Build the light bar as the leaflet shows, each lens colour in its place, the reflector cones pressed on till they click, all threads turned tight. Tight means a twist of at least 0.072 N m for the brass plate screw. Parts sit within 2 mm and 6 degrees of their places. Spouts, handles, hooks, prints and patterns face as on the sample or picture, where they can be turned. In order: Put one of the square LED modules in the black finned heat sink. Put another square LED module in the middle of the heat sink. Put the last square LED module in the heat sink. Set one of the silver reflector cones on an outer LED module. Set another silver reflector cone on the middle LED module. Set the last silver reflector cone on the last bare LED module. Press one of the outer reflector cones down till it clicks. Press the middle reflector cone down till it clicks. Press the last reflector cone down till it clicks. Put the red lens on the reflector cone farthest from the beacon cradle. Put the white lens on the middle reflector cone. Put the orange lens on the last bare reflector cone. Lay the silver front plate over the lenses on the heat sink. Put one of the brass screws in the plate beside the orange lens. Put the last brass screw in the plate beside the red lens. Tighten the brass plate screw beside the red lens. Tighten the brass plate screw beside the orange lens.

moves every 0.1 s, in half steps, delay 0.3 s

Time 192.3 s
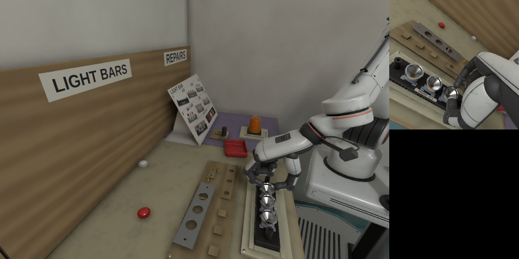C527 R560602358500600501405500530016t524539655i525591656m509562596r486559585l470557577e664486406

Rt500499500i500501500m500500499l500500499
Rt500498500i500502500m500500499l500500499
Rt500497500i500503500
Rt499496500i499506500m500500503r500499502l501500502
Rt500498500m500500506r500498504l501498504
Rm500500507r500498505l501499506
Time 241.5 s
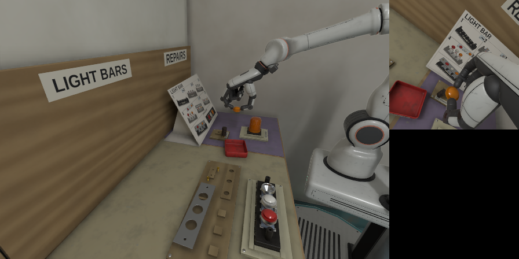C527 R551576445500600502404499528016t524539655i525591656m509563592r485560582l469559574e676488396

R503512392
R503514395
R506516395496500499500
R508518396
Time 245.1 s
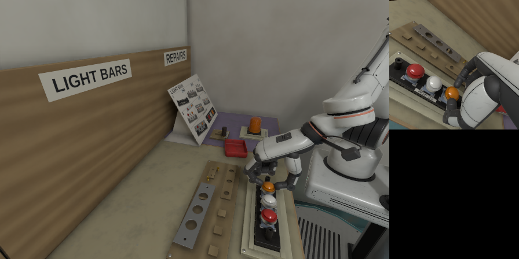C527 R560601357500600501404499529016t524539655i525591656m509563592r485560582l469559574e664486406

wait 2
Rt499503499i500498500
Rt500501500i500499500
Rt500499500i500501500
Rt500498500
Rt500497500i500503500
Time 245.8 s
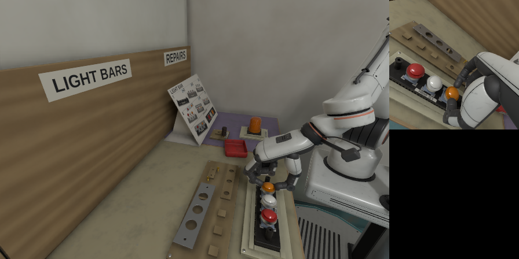C527 R560601357499600501404499529016t524539655i525591656m509563592r485560582l469559574e664486406

Rt500497500i500503500
Rt499493502i499507500m500500502r500499502l500499502
Rt497490506i498509504m500499507r500500504l501498505
Rt499494503m500500509r500500505l500499505
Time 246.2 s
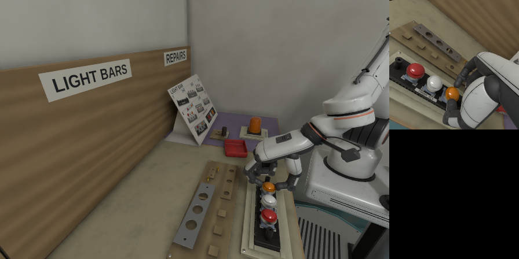C527 R560601357499600501404499529020t524537655i525594656m509563592r485560582l469559574e664486406

Rt500498501i499504502m500500508r500500505l501498507
R501496501m500500506l501498504
R497480500t500501500r500500503l501499504
R486462498r500500503
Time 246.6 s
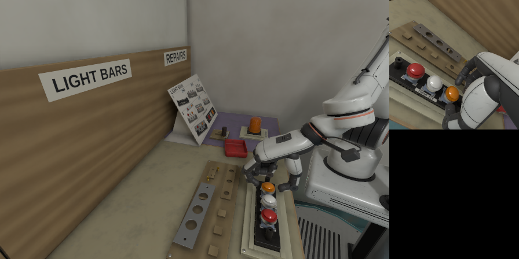C527 R560601357499600501404499529032t522529659i523602660m509562600r485559587l469557579e664486406

R456456492500502500500m500500501
R427462485r500499502
R408474479500502500500
R401484478r500499501
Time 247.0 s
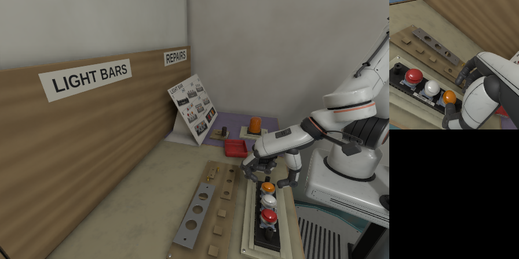C527 R558596357499600501404499529031t522530658i523603660m509562605r486559591l469556584e665486407

R400496477499502501500r500499501
R400504477499504501500
R400514479
R403522479499502504500
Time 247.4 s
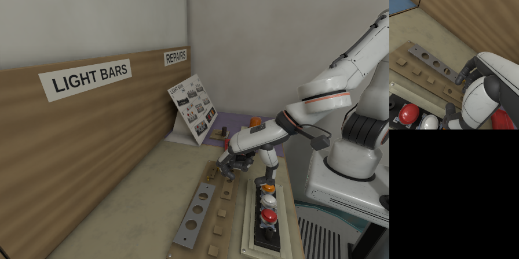C527 R538591352501600501405500531031t522530658i523603660m509562605r486558593l469556584e652486398

R413538480499502504500
R426552484499502504500
R453556490
R480546495
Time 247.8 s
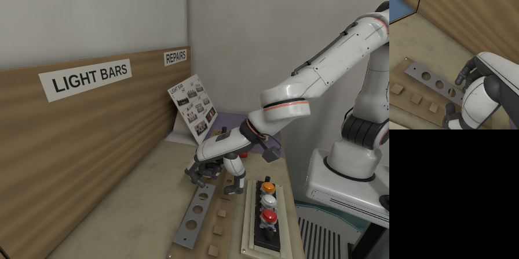C527 R516595347501600501405501533031t522530658i523603660m509562605r486557593l469556584e634491388

R496524499
hold
hold
hold
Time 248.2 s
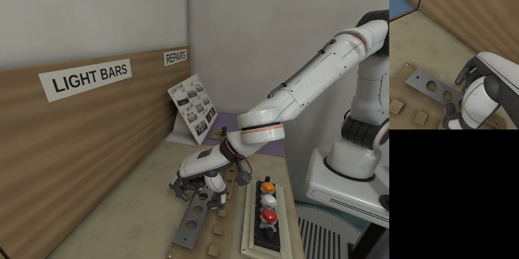C527 R507606344501600501406501533031t522530658i523603660m509562605r486557593l469556584e622497383

hold
hold
R501514501
R501528501
R501530501500502500500
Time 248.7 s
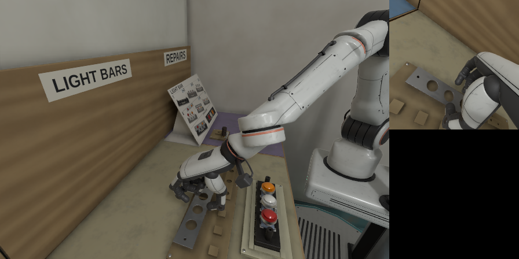C527 R507606344500600501406500533031t522530658i523603660m509562605r486557593l469556584e621497383

R501518501
R501510501
hold
hold
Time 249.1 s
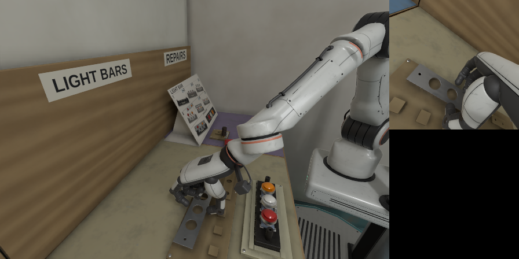C527 R507611344500600501406500534031t522530658i523603660m509562605r486557593l469556584e620499382

hold
Rt501505496i501495497
hold
Rt500499500i500501500
Rt500501501i500499500m500500499r500500499
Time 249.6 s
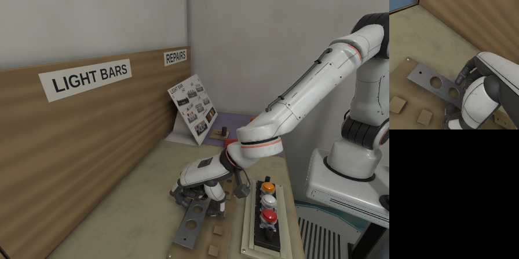C527 R507612344500600501406499534031t522530658i523603659m509562605r486557593l469556584e619499381

Rt500505501i501495500m500500496r500500496l501500496
Rt501508499i501492498m500499495l501501496
Rm500500495r500500496l501501496
Rt501507498m500500495r500500496l501501496
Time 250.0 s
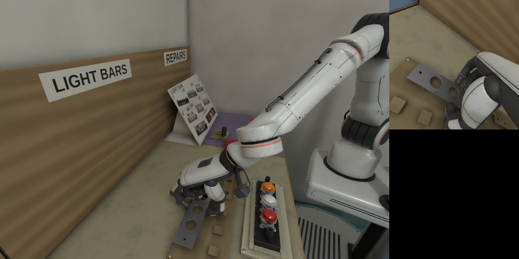C527 R507612345500600501406499534029t523531657i523602658m509562605r486557593l469556584e619499381

Rm500500496r500501496
Rm500500496r500501496l500501497
Rm500500496r500501496l500501497
Rm500500496r500501496l500501497
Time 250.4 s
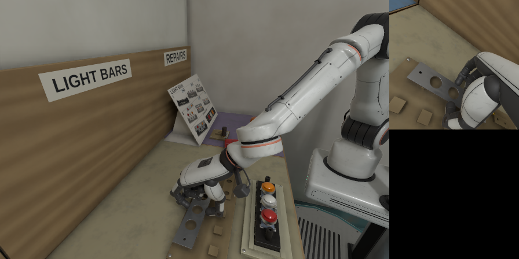C527 R507612344500600501406499534027t523533657i523600658m509562597r486558586l470557578e619499381

R501496501m500501496r500501496l500501497
R501494501
R501492501t500507498m500502498r499502498l500501498
R504480501
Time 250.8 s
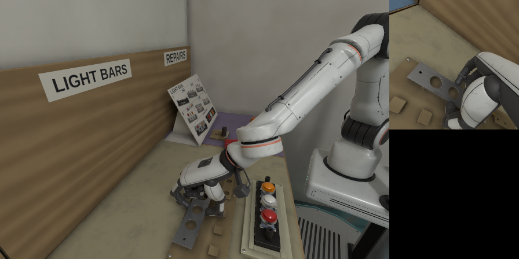C527 R507612345500600501406499534027t523533657i523600658m509562592r486559581l469559574e619499381

R510462501
R523442499501498501500t500502499i500497498r500501500l501500501
R544426499i500498499m500499503r500500503l501499503
R567430501500498500500m500499504r500499504l501498504
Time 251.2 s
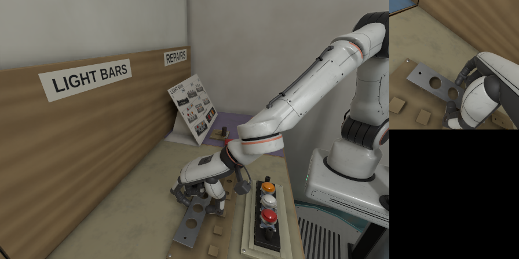C527 R507609345500600501406500534027t523534657i523600658m509564590r486560580l469560572e620498382

R582442499m500499505r500499504
R591460498500498497500l501499502
R595472500500496497500m500500502r500499502
R598482502l501500501
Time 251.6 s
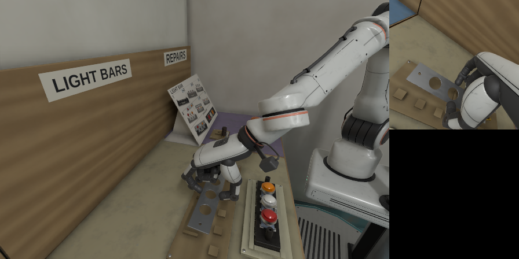C527 R518595345498600501406498533027t523533656i523600658m509563593r486560583l469558575e631493386

R602492501500498497500
R598504500
R594518501501498496500
R572528501501496496500
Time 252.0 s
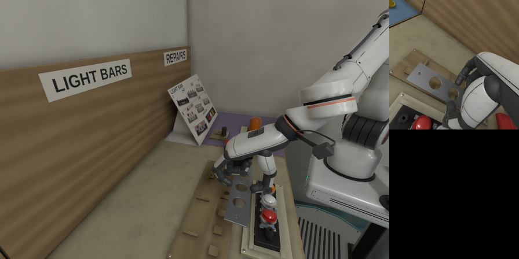C527 R541590345498600500405498531027t523533656i523600658m509563596r486559586l470557577e651487397

R541536502500498497500
R514530502
hold
R501500501
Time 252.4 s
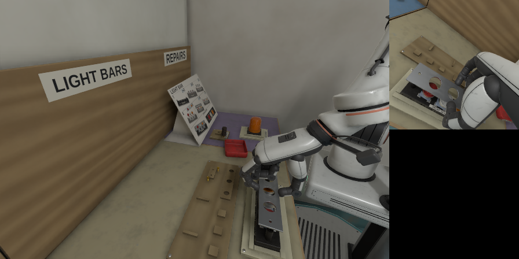C527 R556596345498600501405498530027t523533656i523600658m509563596r486559586l470557577e658486402

hold
hold
R499500501496500496500m500500501
R497502503491500492500
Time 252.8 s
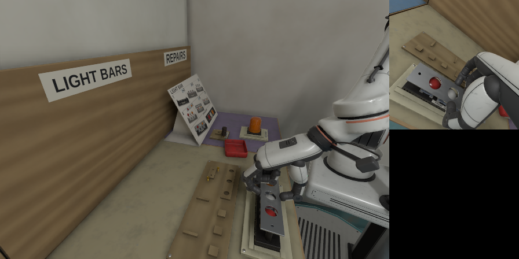C527 R556597345499600501405499530027t523533656i523600658m509563596r486559586l470557577e657486401

R497502503493500493500m500500499r500500499
R499504501
R501508501r500501499l500500499
R501510501m500500499r500501499
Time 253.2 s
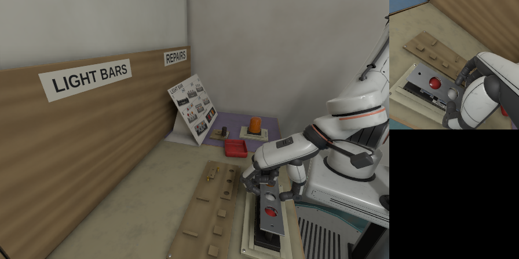C527 R556598345503600497405504530027t523533656i523600658m509563597r486559586l470557577e657486401

R501510501r500501499
R501508501m500500499r500500499
R501504501l501500499
hold
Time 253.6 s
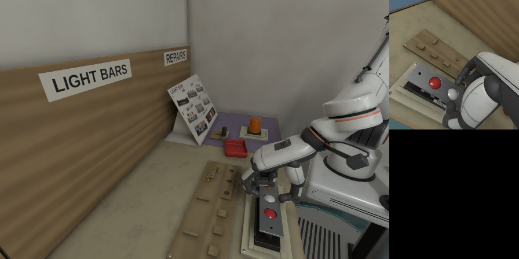C527 R556600345504600497405504529027t523533656i523600658m509563595r486559585l469557576e656486400

Rm500500499r499500499
hold
hold
R500502503500502500500
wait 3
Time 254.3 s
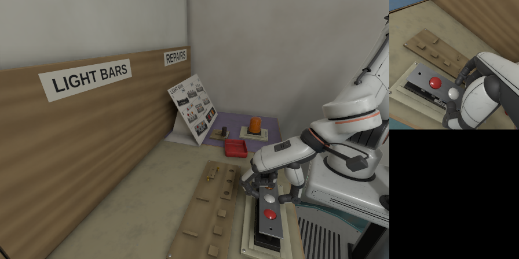C527 R556601344503600497405504529027t523533656i523600658m509563593r485559583l470557576e656486400

Rt500501500i500499500
Rt499500500i500499500l500500501
Rt500499501i500501502l500500501
Rt498499503i499502504l501500500
Rt499497506i499503505l501500500
Rt500499505i499502505
Rt500500503
Rt498500501i500500501
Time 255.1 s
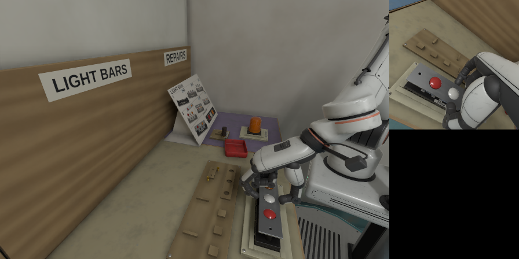C527 R556601345504600496405504530030t521531658i523602661m509563593r485559583l469557576e656486400

R501492501
R501478501t500499501
R500476503m500499504r500499503l500499502
R500486503
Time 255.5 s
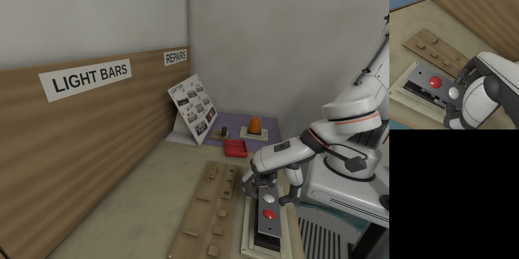C527 R556601345504600497405504530031t520530662i522603665m509563593r485559583l469557576e656486400

Rt501499500i500501500m500500506r500500504l501500502
Rt501498500i500502500m500500506r500501504l501500502
Rm500500506r500501504l501500502
R497490503t502505492i501496492m499500505r500498506l501499506
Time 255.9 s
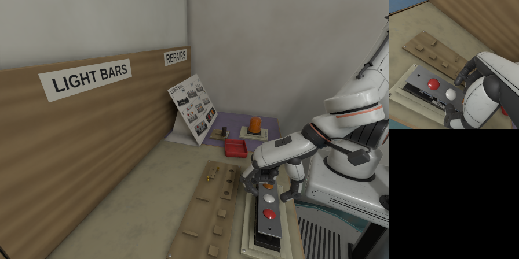C527 R556598345503600497405504530032t521529663i522603665m509562597r486558586l469556578e657486401

R493474507t502511492i502490492l501499505
R478464521503500503500t502511493i502489494m500500502r500499503
R454466542507500504500t501507498i501491499
R435476554510500504500i502490500
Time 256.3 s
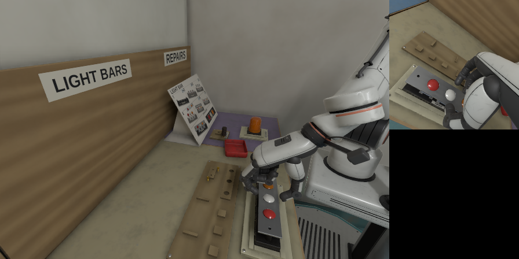C527 R555595345503600497405504530025t523534657i523599658m508562605r486557593l470556584e658486402

R427488563512500505500t501502500i501495500
R427498563513500506500t500504500i500494500
R427504563513500506500t500509500i500496500
R427512563512500508500t500500499i500497499m500500499r500500499l500500499
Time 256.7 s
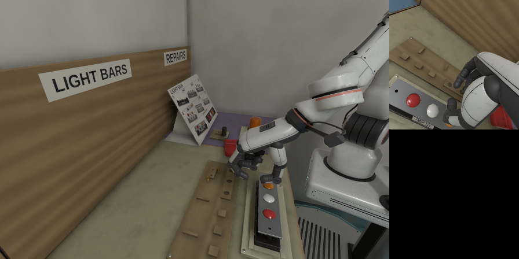C527 R543590356501600503405500530012t524541655i525588657m509561606r486557594l470556584e655486400

R429520563512500508500t500499500i500498500m500501500r500500499l501500500
R435532560512500508500t500502500i500499500r501500500
R440546554512500508500m500500501r500500501l500500501
R457552539507500507500t500502499i500498499r499500500
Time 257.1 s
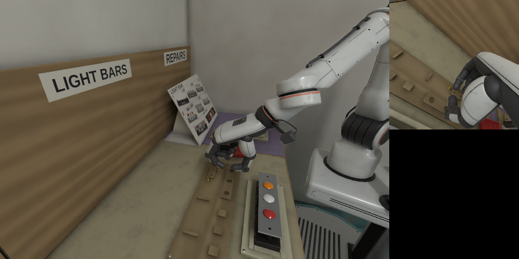C527 R528592368498599510405495530007t524545654i525585657m509561605r486557594l470556584e648487398

R478548521t501502498i501496498m500500498r500500498l500500498
R493532507502500504500t500501500i500499500m499500500r500500499l501500500
R501514501t500502500i500498499m500500498r500500498l501500499
Rt500501501i500502501m500500501r500500501l500500501
